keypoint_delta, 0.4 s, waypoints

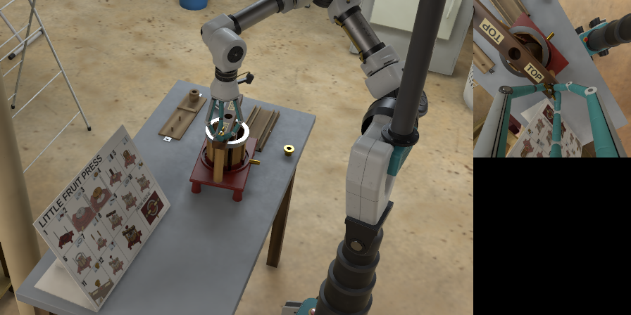R 36 1138 1393, -1 100 0, 8 0 -100, 16, tips 0 -18 199, 10 4 198, 1 14 196. Base. Camera 1378, 5 66 75, 100 -7 0

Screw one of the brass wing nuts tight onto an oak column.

R499499504486500490515500509t500499500i501500500m500501500 B500500500
